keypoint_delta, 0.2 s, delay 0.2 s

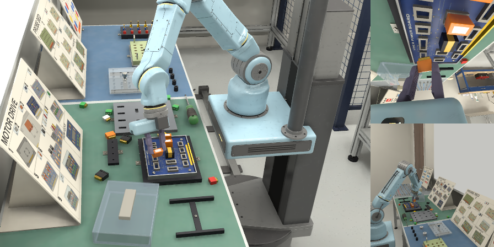R -40 778 1077, 17 92 -34, 88 1 47, 27. Base. Camera 852, 2 54 84, 100 -4 0

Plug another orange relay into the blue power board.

R549518511509462447466461410
